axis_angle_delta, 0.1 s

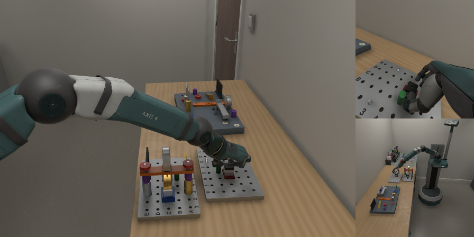R 424 -668 54, 40 0 -92, -4 -100 -2, 21, tips 17 21 107, 17 72 108, 6 44 73. Base. Camera -272 -472 596, 88 -5 -46, -6 -100 -2

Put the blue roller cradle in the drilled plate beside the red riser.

position: 0.0 0.0 1.0; rotation: 0.71 -0.34 0.61 0.2; gripper: 2.1; thumb: 0.0 0.1 0.1; index: 0.0 0.0 0.0; middle: 0.0 0.0 0.1
base: 0.0 0.0 0.0
